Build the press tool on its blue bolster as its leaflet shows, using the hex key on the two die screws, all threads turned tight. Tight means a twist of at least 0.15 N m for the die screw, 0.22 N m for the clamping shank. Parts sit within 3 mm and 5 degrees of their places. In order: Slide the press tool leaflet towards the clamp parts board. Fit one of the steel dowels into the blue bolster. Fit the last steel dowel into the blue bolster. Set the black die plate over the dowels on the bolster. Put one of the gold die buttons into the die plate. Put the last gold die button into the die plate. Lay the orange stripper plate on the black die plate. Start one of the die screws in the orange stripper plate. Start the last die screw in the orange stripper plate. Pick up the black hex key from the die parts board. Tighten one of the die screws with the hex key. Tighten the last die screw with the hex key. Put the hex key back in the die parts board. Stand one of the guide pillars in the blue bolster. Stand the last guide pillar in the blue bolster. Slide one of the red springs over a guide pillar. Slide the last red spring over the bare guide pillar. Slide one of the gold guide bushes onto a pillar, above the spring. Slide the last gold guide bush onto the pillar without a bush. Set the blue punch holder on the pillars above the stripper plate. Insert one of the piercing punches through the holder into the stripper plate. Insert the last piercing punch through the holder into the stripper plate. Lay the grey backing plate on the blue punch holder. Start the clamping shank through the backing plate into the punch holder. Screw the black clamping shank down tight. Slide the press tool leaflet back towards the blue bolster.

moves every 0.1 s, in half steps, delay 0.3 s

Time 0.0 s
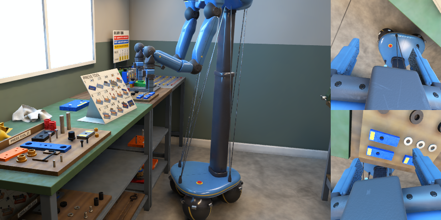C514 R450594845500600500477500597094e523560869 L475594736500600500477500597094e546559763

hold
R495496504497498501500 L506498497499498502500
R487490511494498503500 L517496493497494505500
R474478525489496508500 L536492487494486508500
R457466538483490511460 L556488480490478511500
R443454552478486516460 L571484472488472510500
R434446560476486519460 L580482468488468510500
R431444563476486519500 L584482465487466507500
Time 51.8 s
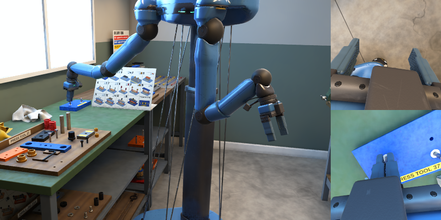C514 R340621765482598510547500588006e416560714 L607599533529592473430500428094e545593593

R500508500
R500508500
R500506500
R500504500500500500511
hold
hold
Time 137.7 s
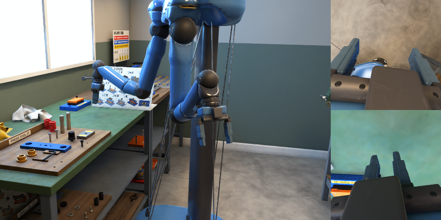C514 R390616734486599505501506400027e467590705 L545599510513592463405500467094e516593593

R510494408505470503500
R513492398504466505500
R512492396504464505500
R511494393503464504500
R512494391503464504500
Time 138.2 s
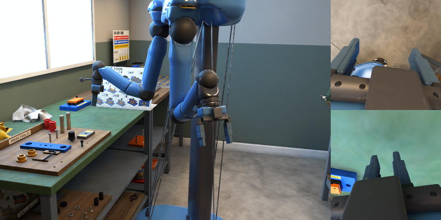C514 R391615715482598506522510403027e472592700 L545600510513592463405500467094e516593593

R512494391501464503500
R511494393501464503500
R512494391502464501500
R512494391500464500500
R512494391500464500500
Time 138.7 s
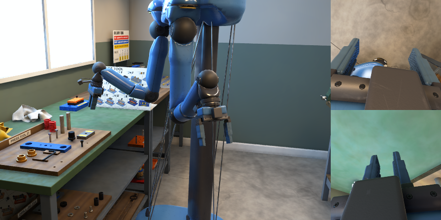C514 R395613686477597503553515417027e478593695 L545599510513592463405500467094e516593593

R512492391500464500500
R512492391498464499500
R513494389498464499500
R514494392501464498500
R514492392501464498500
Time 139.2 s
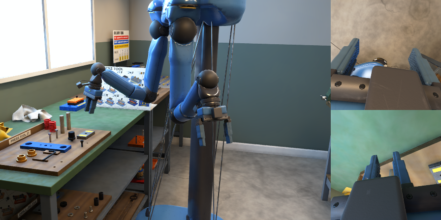C514 R398611656477597496578517440027e476592690 L545599510513592463405500467094e516593593

R514492392502464496500
R514494392502462496500
R514494392502464496500
R515492395504464493500
R515492399506466492500
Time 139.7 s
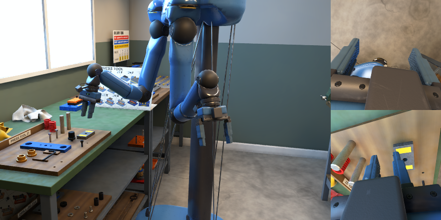C514 R402610626481598491594516470027e469589679 L545599510513592463405500467094e516593593

R514494404509468491500
R515496406510468489500
R514502408510468489500
R513510414510468489500
R512526425506472492500
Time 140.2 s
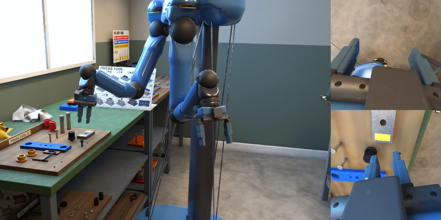C514 R406608598491599493600509503027e460581661 L545599510513592463405500467094e516593593

R508542441505480496500
R504542466502488496500
R502530488
R500516500
hold
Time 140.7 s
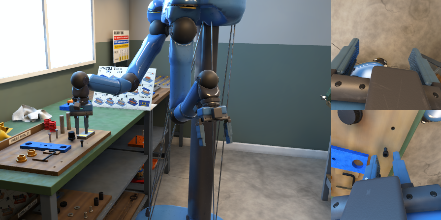C514 R409615577500600500596500528027e454568644 L545600510513592463405500467094e516593593

hold
hold
R498504499
R498510499
R498518499
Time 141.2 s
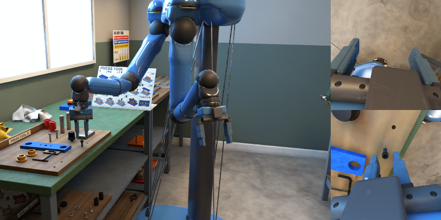C514 R409618577500600499596500529027e454567643 L545599510513592463405500467094e516593593

R497524501502500501500
R499520502
R500512500
R502506501
hold
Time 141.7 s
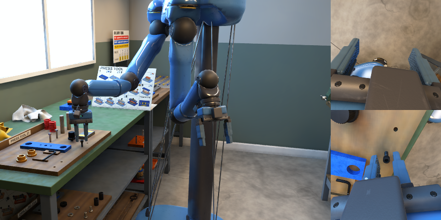C514 R409623577500600500596500529027e454567643 L545599510513592463405500467094e516593593

R500500500500500500473
hold
hold
hold
hold
hold
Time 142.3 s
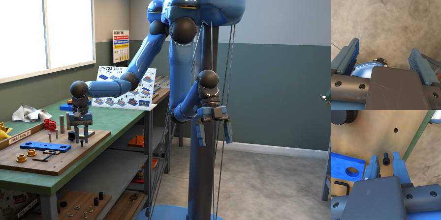C514 R409624577500600500596500529027e454566643 L545599510513592463405500467094e516593593

hold
hold
R500488500
R499472502
R496452512497496501500
R492438528496490503500
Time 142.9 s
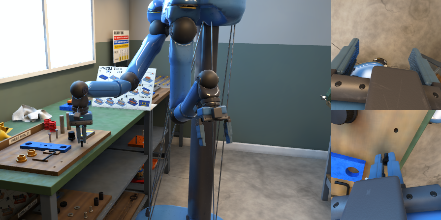C514 R409624577500600500596500529011e454566643 L545600510513592463405500467094e516593593

R483442554495480504500
R472454578495472506500
R467470589493468510500
R468484587492468511500
R469492585494468515500
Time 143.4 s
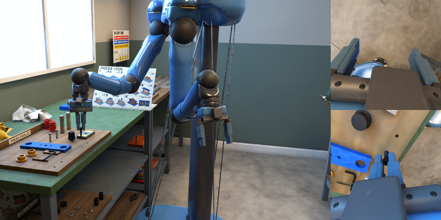C514 R406610585497600496592504540011e454570647 L545600510513592463405500467094e516593593

R469494585496468516500
R469494590499468515500
R467494593501468514500
R466494595504466514500
R468494596507466513500
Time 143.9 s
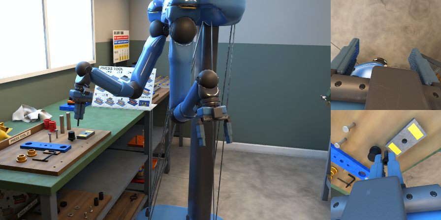C514 R397606609487598488574518565011e458581664 L545600510513592463405500467094e516593593

R468494596509466514500
R468494596511468513500
R468494596512468511500
R467496598512466511500
R467494598515466510500
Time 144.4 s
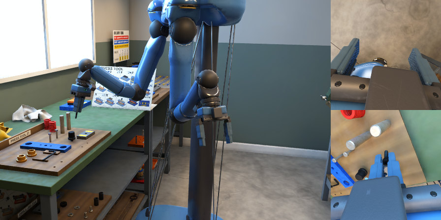C514 R388604636478597486547522585011e461587678 L545599510513592463405500467094e516593593

R467494598516468508500
R467494598517468507500
R468494599517468507500
R469494597518468505500
R469494597519468503500
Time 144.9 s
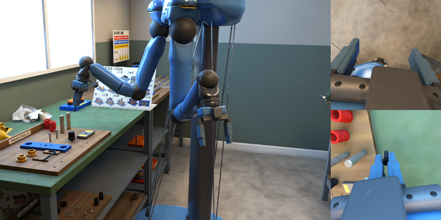C514 R379603663473596491516514598011e461588687 L545599510513592463405500467094e516593593

R469494597517468502500
R469494597518466500500
R469494597519466499500
R468494599517468498500
R469494597515468497500
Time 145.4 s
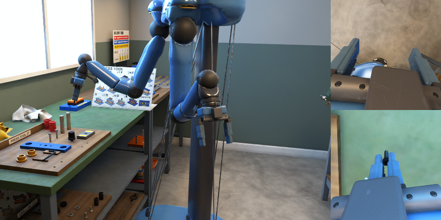C514 R371601690472596498485498599011e456587694 L545600510513592463405500467094e516593593

R469494597514466494500
R471494598514466491500
R472494596512466490500
R472494592508468489500
R474494588506470485500
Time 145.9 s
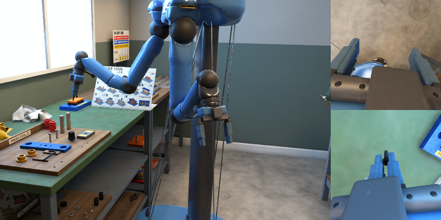C514 R362600717476597503454486588011e447582703 L545600510513592463405500467094e516593593

R478496585504470484500
R479498584502468483500
R478504585499468484500
R475512586499468486500
R477528578498472490500
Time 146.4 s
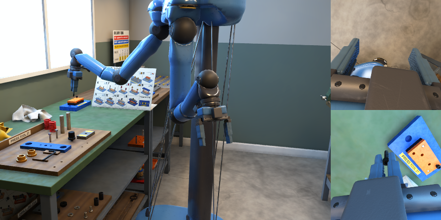C514 R355599742489599503428490569011e434571715 L545600510513592463405500467094e516593593

R482540560498478495500
R489538535499488497500
R495528513
R500514500502498501500
R501504498
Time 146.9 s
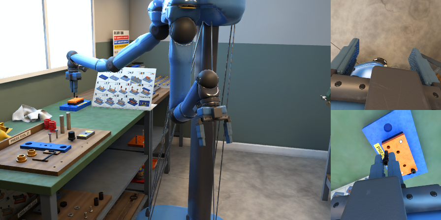C514 R350606762500600499412500548011e422554728 L545599510513592463405500467094e516593593

hold
hold
R499504497
R499508497
R498510499
R498510499
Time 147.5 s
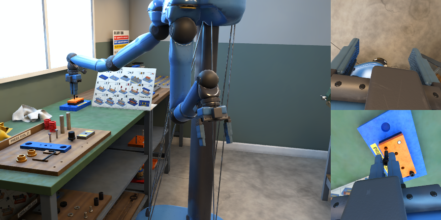C514 R349609763500600500412500547011e422553729 L545599510513592463405500467094e516593593

R498506499
R500504500
R500502500
R502502501
R500502500
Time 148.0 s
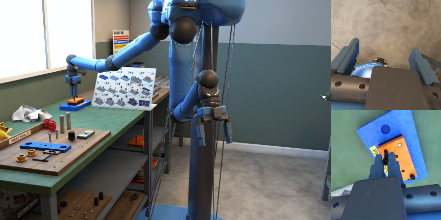C514 R349611763500600500412500547011e421553729 L545599510513592463405500467094e516593593

R500502500
hold
R500500500
hold
hold
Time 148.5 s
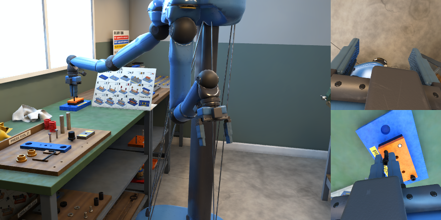C514 R349612763500600500412500547011e421553729 L545599510513592463405500467094e516593593

R500504500
R500512500
R500520500
R502524501
R500520500
R500514500
R500508500
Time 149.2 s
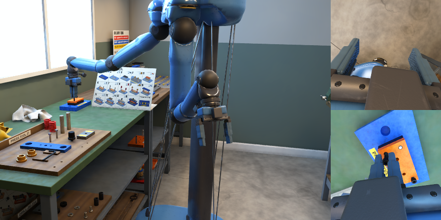C514 R349615763500600500412500547011e421552729 L545599510513592463405500467094e516593593

R500504500500508500500
R500502500500544500500
R500500500500584500500
R500500500500600500500
R500500500500604500500
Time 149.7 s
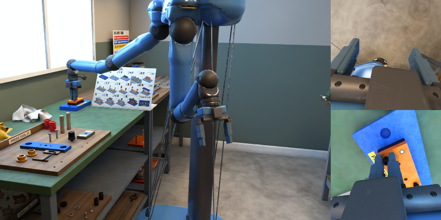C514 R349619763500600500413500549011e421552729 L545599510513592463405500467094e516593593

R502500501500604500500
R502500501500604500500
R502500501500604500500
R502500501500604500500
R502500501500604500500
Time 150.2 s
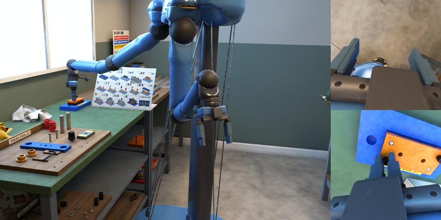C514 R349619763499600500485500599011e421552729 L545599510513592463405500467094e516593593

R502500501500604500500
R500500500500606500500
R500500500500604500500
R500500500500604500500
R502500501500604500500
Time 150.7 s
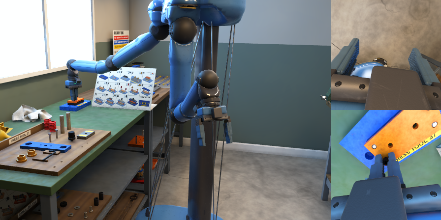C514 R349619763500600501574500567011e421552729 L545599510513592463405500467094e516593593

R502500501500604500500
R502500501500606500500
R500500500500606500500
R500500500500604500500
R500500500500604500500
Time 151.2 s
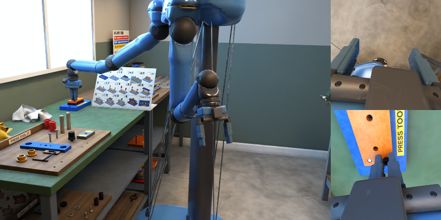C514 R349619763500600501597500474011e421552729 L545600510513592463405500467094e516593593

R500500500500604500500
R500500500500604500500
R500500500500598500500
R500500500500568500500
R500500500500536500511
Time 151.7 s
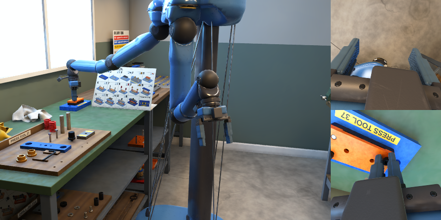C514 R349619763501600500531500405011e421551729 L545600510513592463405500467094e516593593

R500500500500514500500
hold
hold
hold
hold
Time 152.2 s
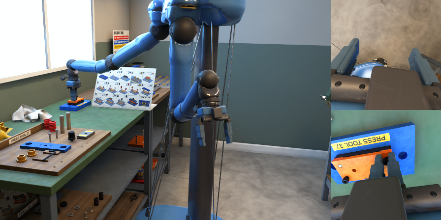C514 R349619763501600500477500403011e421551729 L545599510513592463405500467094e516593593

hold
hold
R500488500 L488500498
R502474501502498501500 L472502497503502499500
R507460499503490504500 L448504491503506499500
R512450499503480504500 L425506488503508499500
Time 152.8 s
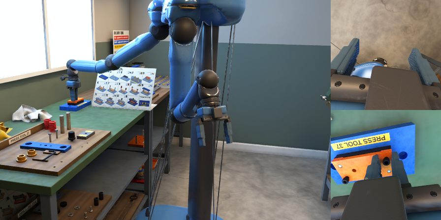C514 R349619763501600500477500403022e421551729 L544599510513592463405500467094e516593593

R518454500504472505500 L408506486503508499500
R521464502506468505500 L396506484500510500500
R524474501508466506500 L392506486497510501500
R521476502508464506500 L389506491495510502460
R521478502509464505500 L390506499495512504460
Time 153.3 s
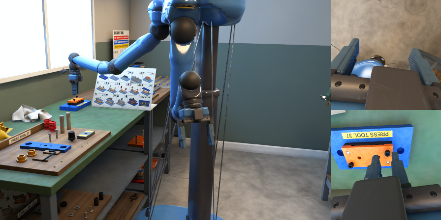C514 R352608763496600503494503400022e425558727 L525601507512592464404502473094e516593593

R521478502509466505500 L390508508499512506460
R522480500509466505500 L391508515501512507460
R521480502509466505500 L390506521501512507460
R521478502512466504500 L391506526503512508463
R521478502512466504500 L392508534504512509500
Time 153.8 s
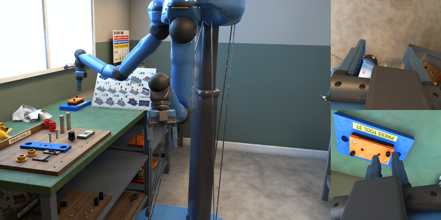C514 R358601763489599509527512404022e432567725 L495603507507592461402500483065e517593592

R522480500512466504500 L395508537506512510500
R521478502512466502500 L395506540508512511500
R521478502512466502500 L396508543509512509500
R521478502512466502500 L396508543509514509500
R521480500513468500500 L396506543510514507500
